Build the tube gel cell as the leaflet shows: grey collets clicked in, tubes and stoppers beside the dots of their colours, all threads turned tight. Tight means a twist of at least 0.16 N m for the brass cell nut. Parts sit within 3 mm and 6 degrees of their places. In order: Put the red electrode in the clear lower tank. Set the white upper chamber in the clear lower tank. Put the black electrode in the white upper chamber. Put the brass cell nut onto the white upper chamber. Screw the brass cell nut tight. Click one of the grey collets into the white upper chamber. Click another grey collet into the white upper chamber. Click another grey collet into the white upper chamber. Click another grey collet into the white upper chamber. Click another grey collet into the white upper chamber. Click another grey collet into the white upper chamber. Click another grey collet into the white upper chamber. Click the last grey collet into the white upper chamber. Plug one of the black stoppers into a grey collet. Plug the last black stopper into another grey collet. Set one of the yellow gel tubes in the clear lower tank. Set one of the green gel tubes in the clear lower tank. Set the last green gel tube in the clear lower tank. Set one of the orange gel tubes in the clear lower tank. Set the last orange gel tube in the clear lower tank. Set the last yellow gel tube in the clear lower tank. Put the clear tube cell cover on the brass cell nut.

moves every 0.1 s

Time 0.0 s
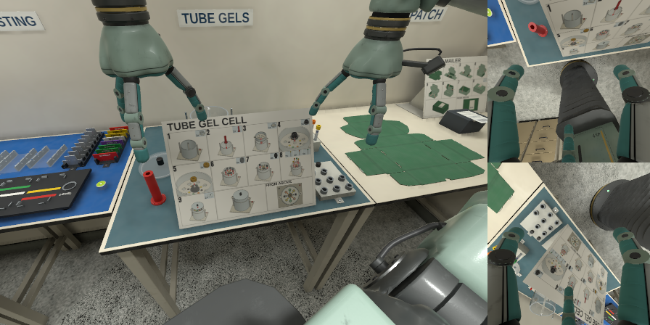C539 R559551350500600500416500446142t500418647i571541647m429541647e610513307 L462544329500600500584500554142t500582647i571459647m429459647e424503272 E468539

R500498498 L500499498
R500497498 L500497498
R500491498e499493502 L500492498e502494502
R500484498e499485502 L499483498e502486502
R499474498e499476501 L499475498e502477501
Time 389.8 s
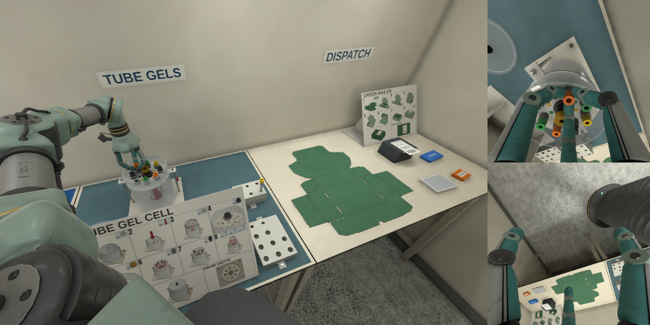C540 R636552227500600500416500554142t500418647i571541647m429541647e619514162 L394630398500600500467500595012t500514646i512493646m487493646e396555329 E533540

Lt499495498i494502497m508504496
Lt500500499i499500500m501500500
L500498498t500502500i501499500m499499500
Lt500503500i502499500m497499500
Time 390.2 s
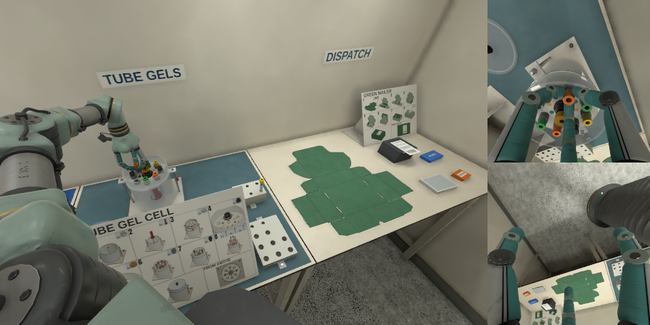C540 R636552227500600500416500554142t500418647i571541647m429541647e619514162 L394630398500600500467500595015t500516646i513493647m486493646e396555329 E533540

Lt500503500i503498500m496498500
Lt500503500
Lm497497500
Lm497496501
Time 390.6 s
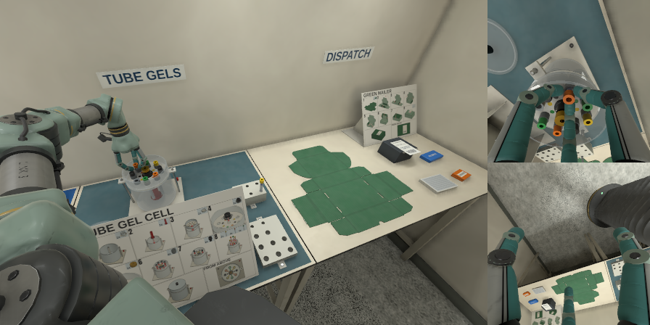C540 R636552227500600500416500554142t500418647i571541647m429541647e619514162 L394630398500600500467500595018t500517646i516491647m485494645e396555329 E533540

Lt500503501m496496501
Lm496495502
hold
L500498499t500504501m496494502
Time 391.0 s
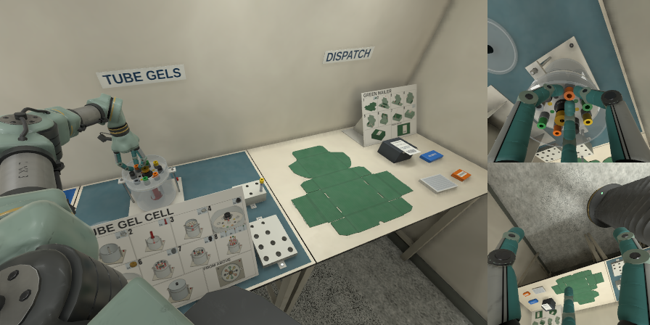C540 R636552227500600500416500554142t500418647i571541647m429541647e619514162 L394630398500600500467500595019t500517646i516491647m484493645e396555329 E533540

L500496499
L500494499
L500489498m496495501
L500482498
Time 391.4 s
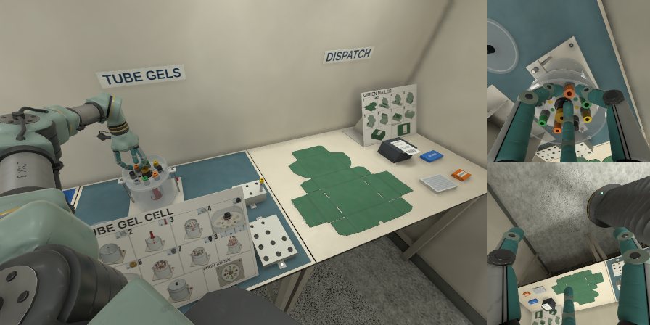C540 R636552227500600500416500554142t500418647i571541647m429541647e619514162 L394628398500600500468500595025t500521647i516491647m481488647e396555329 E533540

L504474498500499500500m501500500
L510469498500498500500t500499500m503503500
L524470497500495500500i501499500
L541476497500492500500
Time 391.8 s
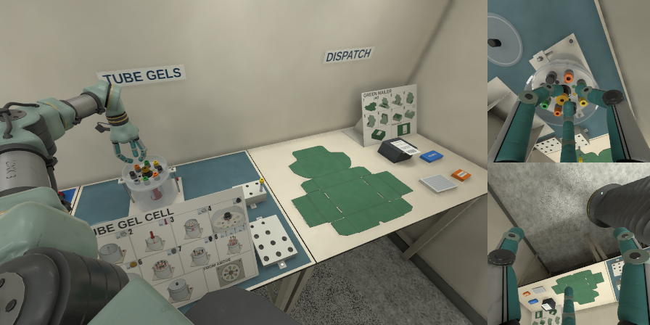C540 R636551227500600500416500554142t500418647i571541647m429541647e619514162 L399619398500600500464500593023t500520647i516490647m483490647e394552328 E533540

L556486496500490500500
L564495496500489500500e512492510
L567502495500488500500
L567505495500488500500
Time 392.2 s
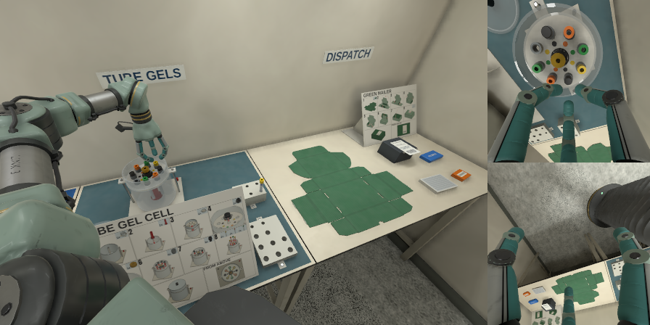C540 R636552227500600500416500554142t500418647i571541647m429541647e619514162 L420617397500600500452500588023t500520647i517490647m483490647e397550330 E533540

L566507495500488500500
L565508495500488499500
L565509495500488499500
L566509495500488499500
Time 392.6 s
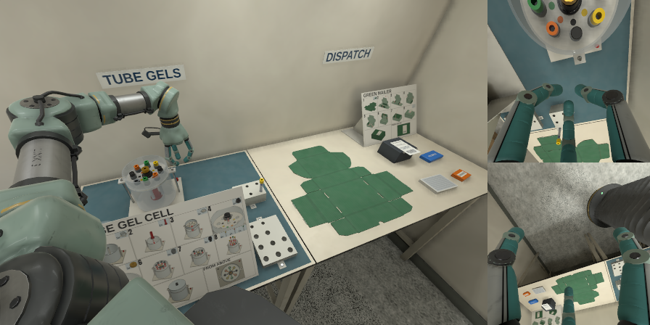C540 R636552227500600500416500554142t500418647i571541647m429541647e619514162 L443621396500600500440500580023t500520647i517490647m483490647e405550336 E533540

L566509495501488500500
L566508495501488500500
L565509495501488499500e542501522
L565509495500487499500
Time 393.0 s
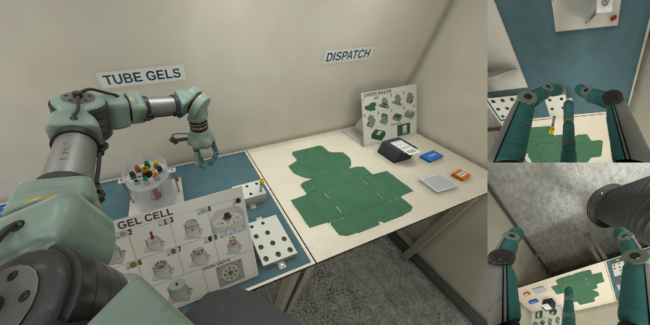C540 R636552227500600500416500554142t500418647i571541647m429541647e619514162 L465624395499600501430499571023t500520647i517490647m483490647e417550343 E533540

L565509495500487499500
L565508495500488500500
L565508496500488500500
L565509496500488500500
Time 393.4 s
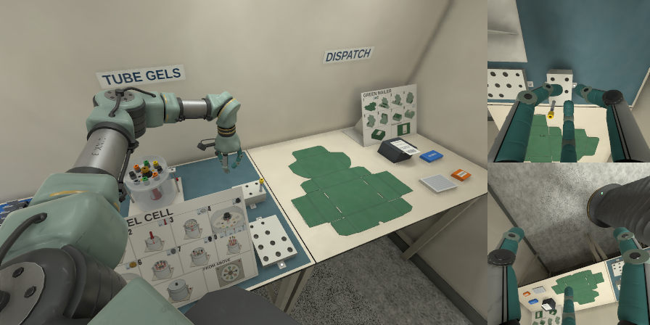C540 R636552227500600500416500554142t500418647i571541647m429541647e619514162 L488627394499600500420499560023t500520647i517490647m483490647e433551350 E533540

L565510495500488499500
L563512495501489499500
L558514495501490499500
L549515496501491500500
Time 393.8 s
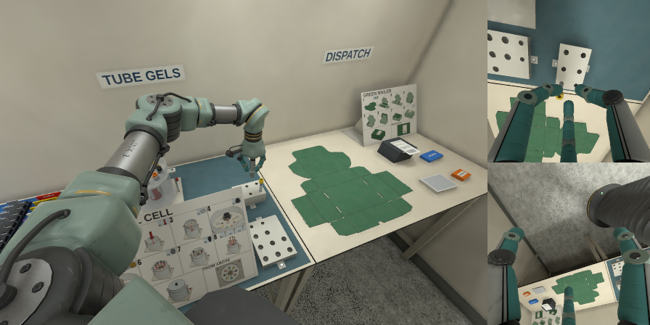C540 R636552227500600500416500554142t500418647i571541647m429541647e618514162 L509632393499600500413499549023t500520647i517490647m483490647e451555353 E533540

L536515497500493500500
L522513498500495499500
L510510499
hold
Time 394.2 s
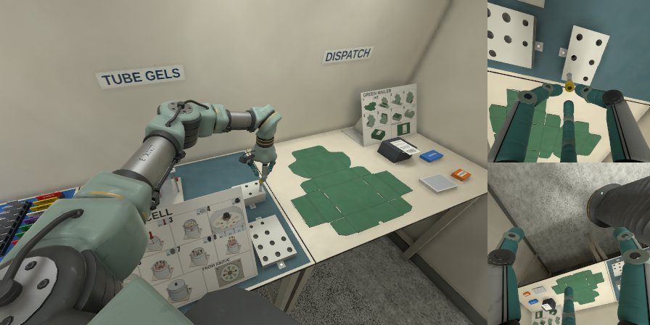C540 R635552227500600500416500554142t500418647i571541647m429541647e618514161 L517637392500600500410500544023t500520647i517490647m483490647e461559353 E533540

hold
hold
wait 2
L499499499
hold
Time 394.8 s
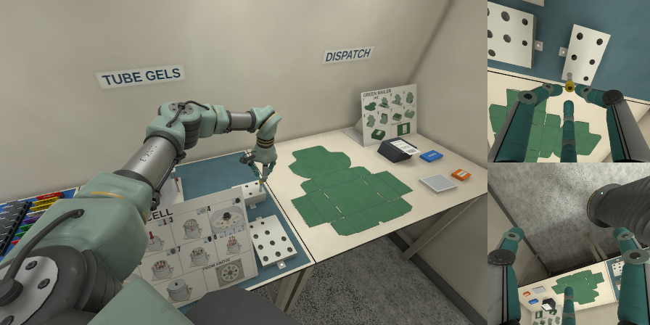C540 R635552227500600500416500554142t500418647i571541647m429541647e618514161 L517637392500600500410500544023t500520647i517490647m483490647e461560353 E533540

L498499499
L497499500
hold
hold
hold
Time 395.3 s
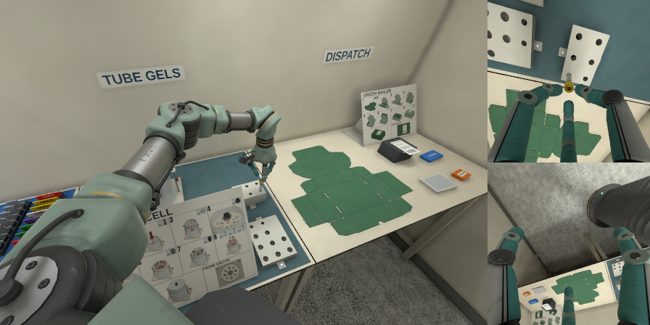C540 R635552227500600500416500554142t500418647i571541647m429541647e618514161 L517637393500600500410500544023t500520647i517490647m483490647e461560353 E533540

L499503499
L499508499
L498514499
L498517499
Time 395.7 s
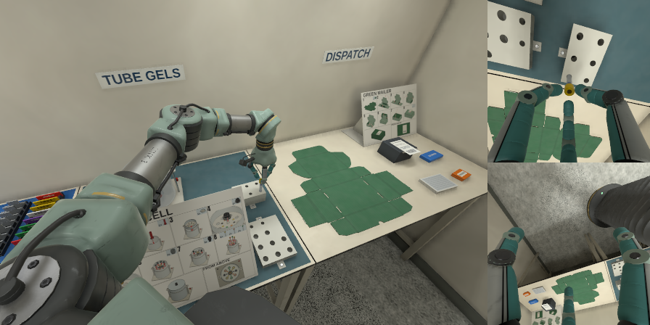C540 R635552227500600500416500554142t500418647i571541647m429541647e618514162 L517640393500600500410500544023t500520647i517490647m483490647e462561353 E533540

L498516499
L498513499
hold
hold
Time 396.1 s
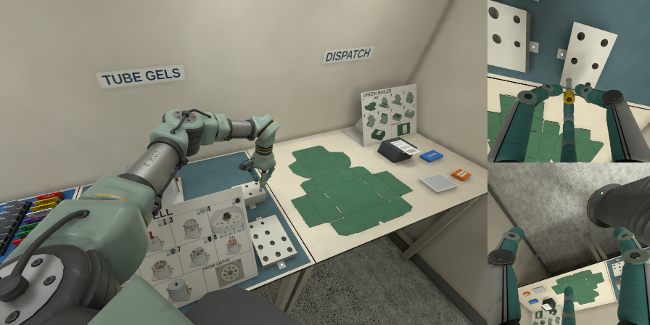C540 R635552227500600500416500554142t500418647i571541647m429541647e618514161 L517645392500600500410500544023t500520647i517490647m483490647e462565352 E533540

hold
Lt500495500i496503500m504502500
Li495503500m504503500
Lt500495500i495503500m505503500
Lt500495500i495503500m505503500
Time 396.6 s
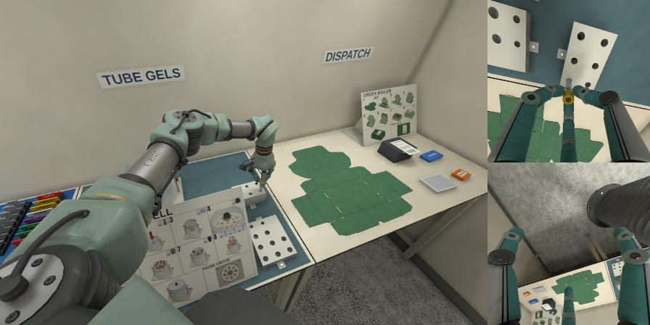C540 R635552227500600500416500554142t500418647i571541647m429541647e618514161 L517645393500600500410500544015t500515647i513492647m486492647e462565352 E533540

Lt500498499i496502498m503502498
Lt500494497i491505495m508505495
Lt500490494i486508491m513507491
Lt500489494i486508491m514508492
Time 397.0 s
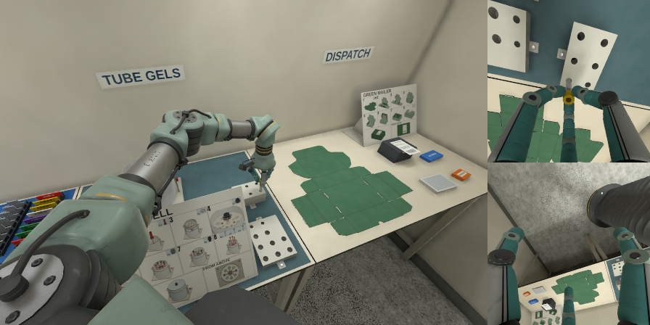C540 R635552227500600500416500554142t500418647i571541647m429541647e618514162 L517645393500600500410500544012t500514647i512493647m487493646e462565352 E533540

hold
L499492499
L499484499
L499472500m514507492
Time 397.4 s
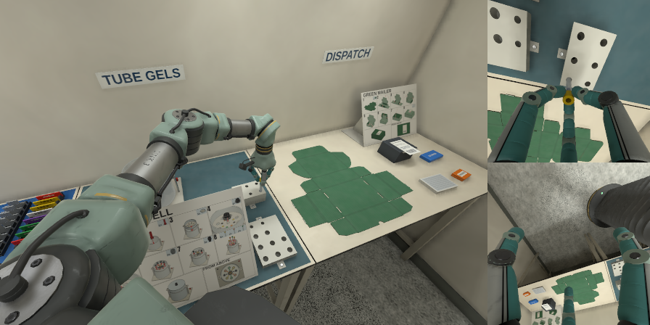C540 R635552227500600500416500554142t500418647i571541647m429541647e618514161 L517643393500600500410500544012t500514646i512493646m487493646e462563352 E533540

L498463499
L494455499500499500500
L488452498500498501500
L473454497500495501500
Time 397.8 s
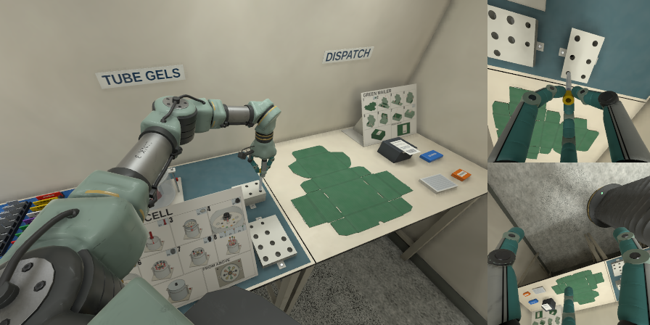C540 R635552227500600500416500554142t500418647i571541647m429541647e618514161 L516630392500600500410500543012t500514646i512493646m487493646e459555353 E533540

L458458496500492500500
L444465495500490500500
L438471494499489500500
L436476493499488500500
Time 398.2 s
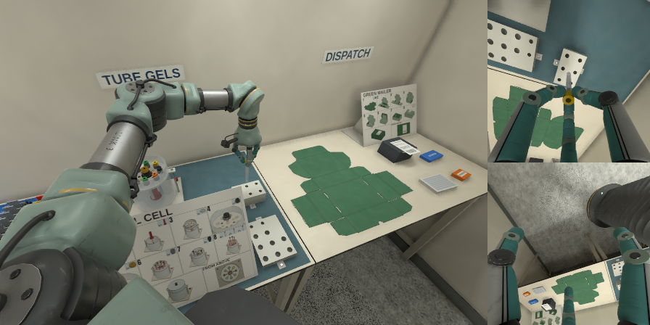C540 R635552227499600500416500554142t500418647i571541647m429541647e618514161 L502618391500600501406499535012t500514646i512493646m488493646e442547351 E533540

L436479493499488500500
L435481494500487500500
L435482494500487500500
L435482493500487500500
